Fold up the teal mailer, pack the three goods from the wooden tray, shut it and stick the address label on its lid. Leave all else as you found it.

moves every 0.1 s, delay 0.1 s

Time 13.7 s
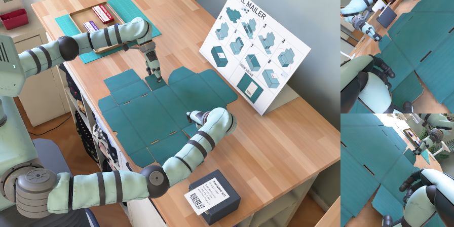C551 R522768455493599511448487585032t514507592i513568591m505537563e488732379 L486768515507599489448513585033t514493592i513432591m505463562e403735519

R489490513t499508497 L507490482t499491496
R488495516504500503500 L509495480496500498500t499492497
R487500518507500505500t500505498 L511500479493500497500
R488506519508500506500 L512506479491500496500t502498499
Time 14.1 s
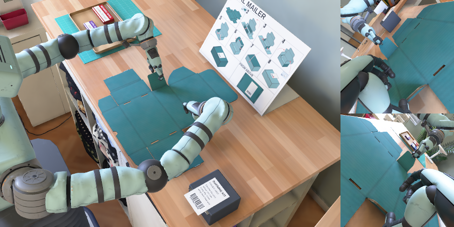C551 R519761460493599513449485584026t512513590i513568591m505537563e488730381 L488761510509599488448515584026t511486589i513432591m505463562e405732518

R489510519509500506500t502498500 L513510479491500495500t503502500
R489515518509500506500t503495502 L512515480491500496500t504505502
R490520515508500506500t503491503 L510520482491500496500t504509503
R491515511506500503500t502494501 L507515485494500496500t502507501
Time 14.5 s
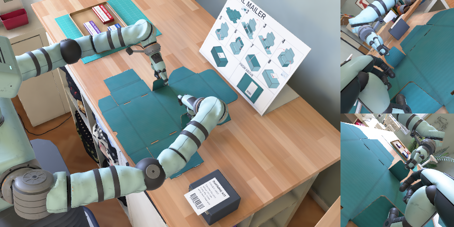C551 R514764470484595526451470582024t513515589i513568591m505537563e486736385 L495764501515596475450530581024t513485589i513432591m505463562e408738514

R489515505503500501500t501495501 L501515487t501505501
R491515501t500496500 L498515489t500504500
R494516500t500497500 L498516492
R497513499 L499513496t499502500
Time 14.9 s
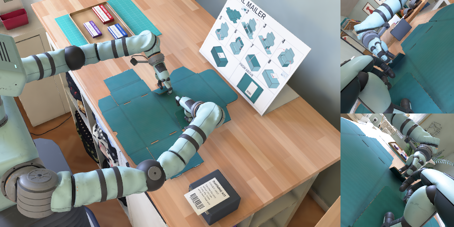C551 R512770473482594529451466580029t514510591i513568591m505537563e485739386 L497770497518594471451534580029t514490591i513432591m505463562e409742512

R498508498t500498500 L498508499
R499498496t499499500 L497498500e506489498
R500489494 L497489502t499502500e505485501
R503478491498500499500 L494478506502500501500
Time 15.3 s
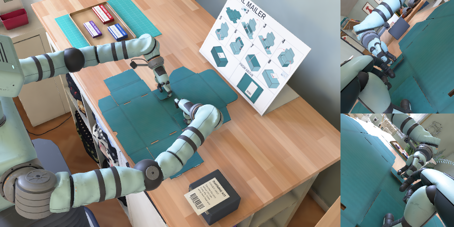C551 R511771473482594529451466580031t513509591i513568591m505537563e484739387 L497771497518594471451534580030t513491591i513432591m505463562e408741512

R505472485496500497500t500500499 L490472510504500502500
R506469481494500496500t500501500 L487468513506500504500t500499500
R507468479493500496500t500502500e504468504 L486468514507500505500
R505474470494500496500e507473492 L477474516507500504500t500498500
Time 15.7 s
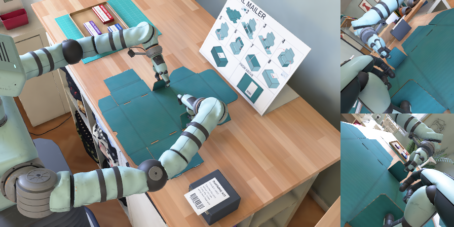C551 R514761468486596523450473582030t513509591i513568591m505537563e487734383 L494761502514596477450528582031t513491591i513432591m505463562e407735516

R501481460495500496500 L466481517506500503500
R488491459496500498500 L459491507504500503500
R473502461497500499500 L454501493502500502500
R465508463 L452507485501501501500
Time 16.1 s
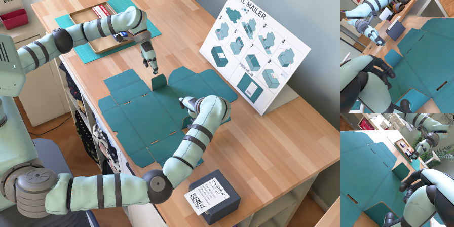C551 R513752452492599515449483584029t513511591i513568591m505537563e490729362 L478752508510599486448517584029t513489591i513432591m505463562e391733528

R463509465499500501500 L453509482501501501500
R463510465 L453510481500500502500e463502514
R463511466499499501500 L454511481500500502500
R463513467 L455513481
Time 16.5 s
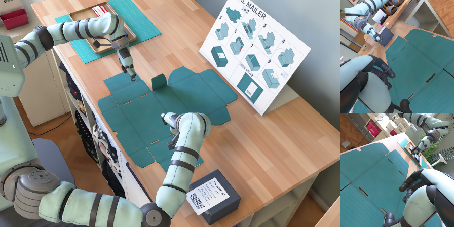C551 R499755438493599514449485585029t513511591i513568591m505537563e488731346 L460755502509599488448515584029t513489591i513432591m505463562e376735534

R464516469499499501500 L457516482
R470528477 L467527483
R478539488 L479538484500501502500
R488530495 L490530489
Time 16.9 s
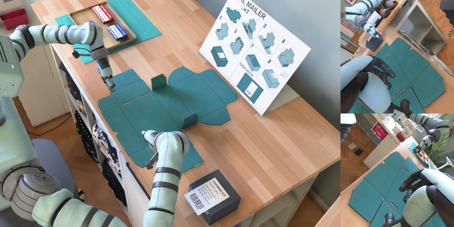C551 R484762426494599512448486585029t513511591i513568591m505537563e483733331 L442762495509599489448514584029t513489591i513432591m505463562e359738537

R496513498 L497513495
hold
hold
hold
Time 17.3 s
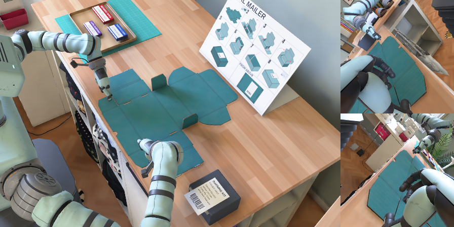C551 R481770425493599512448486584029t513511591i513568591m505537563e482737329 L440770493507599489449513585029t513489591i513432591m505463562e357742536

hold
R499502497 L500501498
L500502497
hold
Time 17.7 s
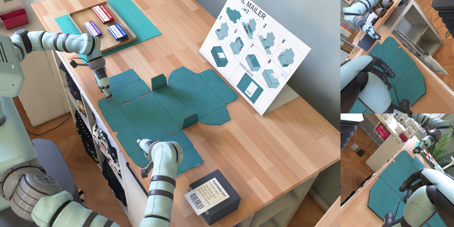C551 R481770425493599512448486584029t513511591i513568591m505537563e481737329 L440770492507599489449513585029t513489591i513432591m505463562e357742536

R500501498
hold
hold
R498510500 L499509499
R497518501 L499517499
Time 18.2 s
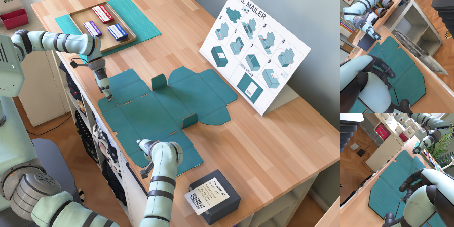C551 R481770425493599512448486584029t513511591i513568591m505537563e481737329 L440770492507599489449513585029t513489591i513432591m505463562e357742536

R497518501 L499518499
R498514500 L500514498
R498508501 L501507496
R497507502 L502506494
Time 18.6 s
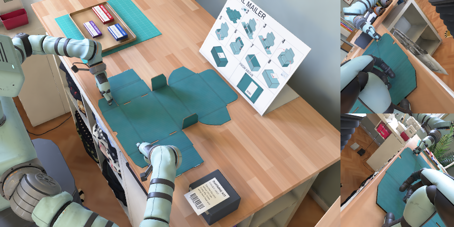C551 R480776426493599512448486584029t513511591i513568591m505537563e481741330 L440776492507599489449513585029t513489591i513432591m505463562e356745535

R497507505 L504506493
R497506506t501499500 L505505493t501501500
R497503504 L503502494
R497499503t501502499 L502498495
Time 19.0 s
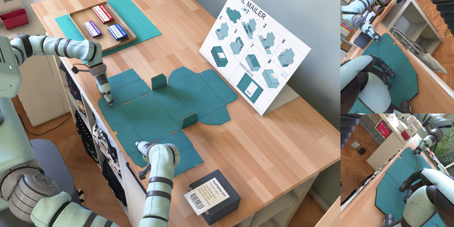C551 R479776427494599511448487585031t513509591i513568591m505537563e481741331 L440776491507599490448512585031t513491591i513432591m505463562e358746535

R497495502 L502495495t500497499
R497491502t500504499 L501491494
R495488502t499505498 L500487492t499495498
R494487503t498506498 L501486491t499494498
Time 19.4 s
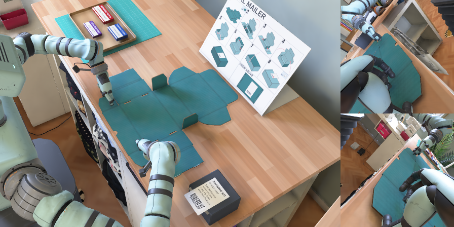C551 R479773428493599512448487585033t515506592i513568591m505537563e482739331 L441773490507599489448513585033t514494592i513432591m505463562e359744535

R493486506t498507497 L503486489t499493497
R492487509t498508497 L505487487t499492497
R491489511t498509496 L507489485t499491496
R490492514t499509496 L508491483498500499500t500490496
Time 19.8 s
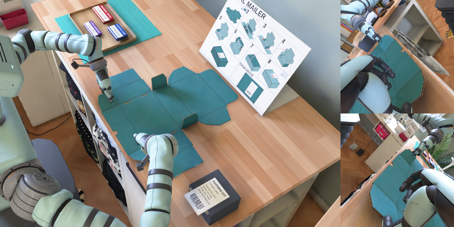C551 R477765430494599511448487585033t513507592i513568591m505537563e484735334 L442765488507599490448512585033t513493592i513432591m505463562e363740536

R489496517504500503500t499509497 L510495480495500497500t500490496
R489501519508500506500t500507497 L512501479492501496500
R489508520509500507500 L514507479490501496500
R489512520509500506500t502498500 L514511479490500495500t503503501
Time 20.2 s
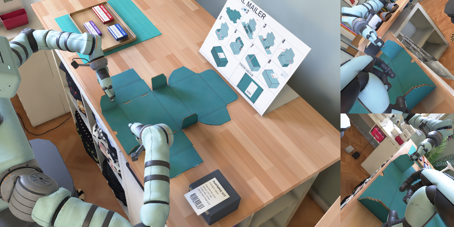C551 R473760437490598518449480584020t511519587i513568591m505537563e485738339 L446760480511598484449520584019t510480587i513432591m505463562e368742534

R490516518509500506500t502494502 L512515481491500495500t503506502
R490514515509500506500t502493502 L510514482491500495500t502508502
R490514510506500503500t501493502 L505514484t501507502
R491517505t501494501 L502517487t501507501
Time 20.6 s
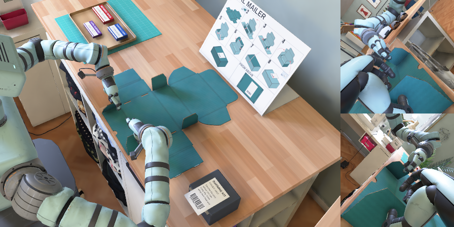C551 R469765445483595527451468581024t513516589i513568591m505537563e484746342 L452765474517595472451532581024t514484589i513432591m505463562e369750531

R494518502t501495501 L501518492t500505501
R498517501 L501517496t500504500
R500513500 L501513498
hold
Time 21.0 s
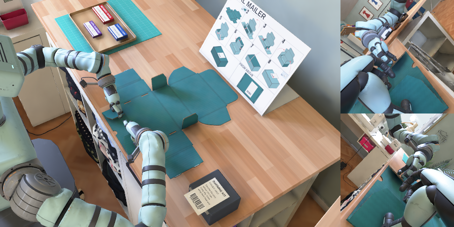C551 R467772447482594529451466580030t514510591i513568591m505537563e482751343 L453772471518594471451534581030t514491591i513432591m505463562e370755529

R501498498t500499500 L499498500t499501500
R503488496 L498488503
R505477491498500499500t499500499 L495477507502500501500
R507471485495500497500 L491471511505500503500t500500499
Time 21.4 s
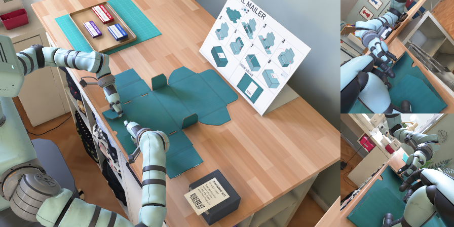C551 R468769446483594529451467581031t514509591i513568591m505537563e484747342 L452769472517594472451533581031t513491591i513432591m505463562e369751531

R508469481494500496500t499501500 L489469514506500504500t500499499
R511470479493500496500t500501500 L488470517507500504500t500498500
R522477476493500497500 L490477528507500504500
R533485473495500497500 L493485539505500504500
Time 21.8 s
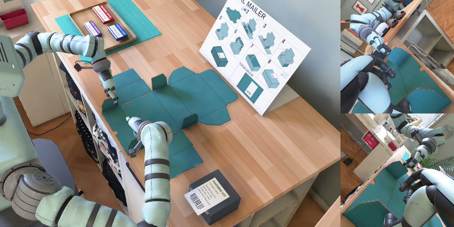C551 R472757439488597521450476583030t513510591i513568591m505537563e486736339 L448757479513597480449524583030t513490591i513432591m505463562e368741535

R538497474496499498500 L497496544503500503500
R541507476497499499500 L500506546503501502500
R543514478498500499500 L502513546
R543517480 L503517546502500501500
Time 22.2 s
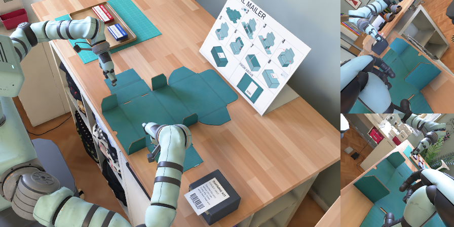C551 R491754427491599514449483584029t513510591i513568591m505537563e484731333 L446754501509599486449517584029t513489591i513432591m505463562e362735537

R542520480498500499500 L503519545
R540523482 L504522542502500501500
R533531488 L506530533
R524537493 L507536523502499500500
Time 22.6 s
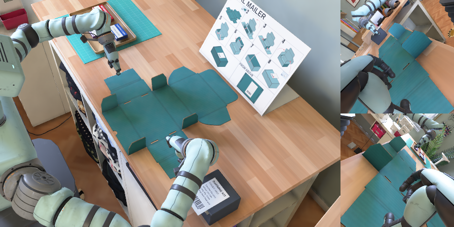C551 R507761420492599513449485584029t513510591i513568591m505537563e485733335 L448761518508599487449515585029t513489591i513432591m505463562e363736537

R513527496499500498500 L504526511
L500511502
L498503498501500500500
hold
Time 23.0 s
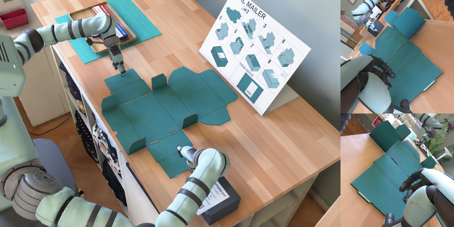C551 R514771419493599512448486584029t513510591i513568591m505537563e485738338 L450771525508599488449514585029t513489591i513432591m505463562e365741535

hold
hold
R500502500 L501501499
R500502500
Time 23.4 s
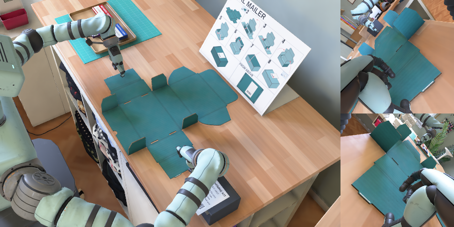C551 R514771419493599512448486584029t513510591i513568591m505537563e485738338 L449771525507599488449514585029t513489591i513432591m505463562e365741535

R499502499
L499501498
hold
hold
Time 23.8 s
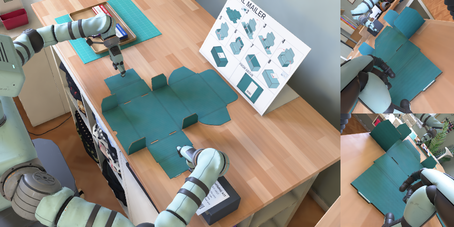C551 R514771419493599512448486584029t513510591i513568591m505537563e485738338 L450771525507599488449514585029t513489591i513432591m505463562e366741535

R498508499 L500507497
R497514499500501500500e502502506 L500514497
R497515499e502502506 L500515497500501500500
R498512499 L500512497
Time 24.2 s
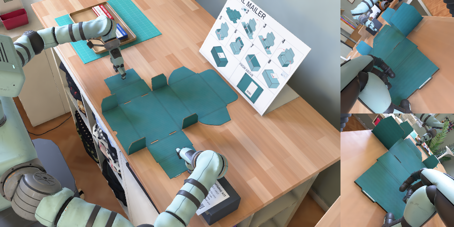C551 R513776419493599512449486585029t513511591i513568591m505537563e485740337 L450776525507599488449514585029t513489591i513432591m505463562e366743535

R498507501 L500507496
R496507503 L502507493
R496507506 L505507492
R497507506501500501500 L505506492
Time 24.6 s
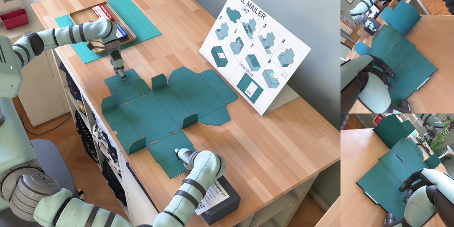C551 R512776420494599511449487585029t512511591i513568591m505537563e485740338 L450776523508599489449513585028t512489591i513432591m505463562e367743534

R498504505 L504503493t501501500
R497502504499500501500 L503501494500500501500
R496501506493500496500 L504500492507500505500t501498499
R494499507485500491500t500503499 L505499490515500509500
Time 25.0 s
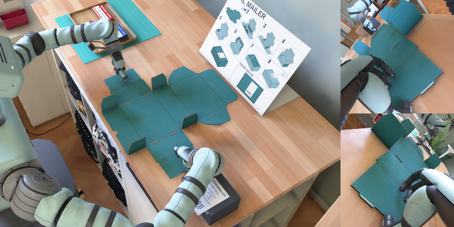C551 R512776422497600506449493586033t514507592i513568591m505537563e486738340 L452776522503600494449507586033t514493592i513432591m505463562e369742534

R493496507481500489500t499505499 L504495489519500511500t499495499
R494493506480500488500t498507497 L502492489521500512500t499493497
R493493506478500487500t498509496 L503493489522500513500t498491497
R493494507477500487500t498510496i500501501 L504493488523500513500t498490496
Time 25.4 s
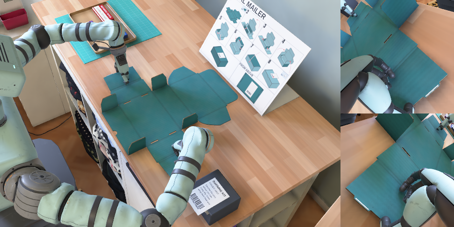C551 R511774423513597479450524583035t514505593i513567591m505537563e488732345 L452773521487597521450475583034t514495593i513433591m505463562e374735535

R493495508477500487500t498511495i500501501 L505494488523500514500t497489495i499499501
R493496509477500486500t498512494i500502501 L505496488523500514500t498488494
R493498509477500486500t498512493 L506497487523500513500t498488493i500499501
R493500509479500488500t498512492 L506499487521500512500t498488492
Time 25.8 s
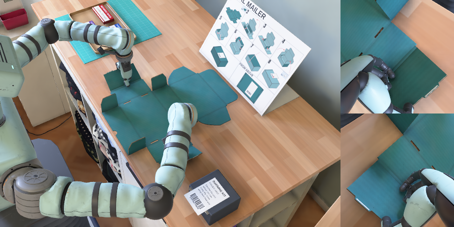C551 R510770424531579448460561568034t514506593i513568591m505537563e491722358 L453770520469579552459439568034t513494594i513432591m505463562e387726531

R494502508486500492500t499509495i500500501 L505501490514500509500t498488491
R496504505496499498500t499509496i500495499m500500498 L504503492504500503500t499491494i500501500
R498507500511499507500t500512497i501490498m500500497 L501507496489501494500t499492496i500505499m500500499
R501509496523500515500t499505497i500501500m500499500 L498509500476501487500t500489497i501509498m501500497
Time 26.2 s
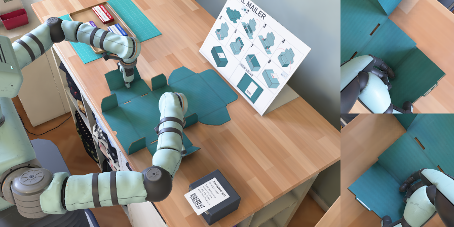C551 R510769425536572441463569562032t514505594i514564591m505537561e491719365 L453769519465572560463431562033t514494593i513433591m505463562e393722528

R503509493528500517500t499507496m500500501 L496509503471500484500t499495496i500499500m500500501
R506506489528500516500t499500498 L494505508473500483500t499502499
R505504486526500515500t500499500 L491503509475500484500m500500502
R505502484523500513500 L490501511478500487500t500502500
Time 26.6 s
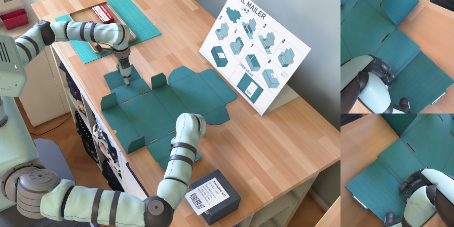C551 R511772423515596476450528582028t513512590i513568591m505537562e489729347 L452772521486596524451472582028t513489590i513433591m505463562e376732535

R507496483519501511500 L490496513482500489500
R509490485515501509500 L491489512486499491500
R505481491510500506500 L495480507490499494500
R499471499505500503500 L500471498494500497500
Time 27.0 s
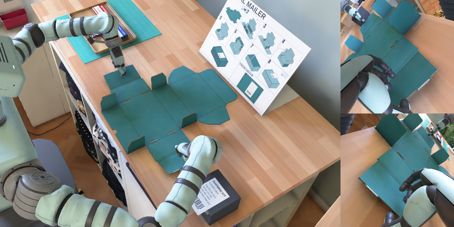C551 R514769418502600497449504586029t513511591i513568591m505537562e487732339 L449768525498600504448496585028t513489590i513432591m505463562e369734536

R491461513502500501500 L508461484
R485458522 L513457474
R488473515 L510472481
R495492504 L503492492
